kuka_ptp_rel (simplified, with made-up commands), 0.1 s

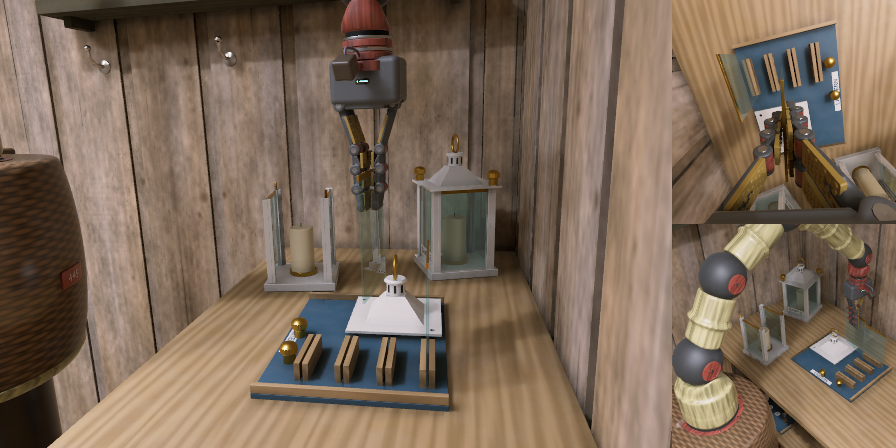R joints 8 31 23 80 0 45 -78, 678 -92 242, 0 0 -100, -94 35 0, 2. Torso joints 411. Base. Camera 635 -793 365, -1 97 -22, 100 0 -4

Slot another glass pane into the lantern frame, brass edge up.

PTP_REL {A1 -1.62, A2 -1.71, A3 -0.03, A4 1.22, A5 0.19, A6 0.58, A7 4.94}
GRIP(0.0)
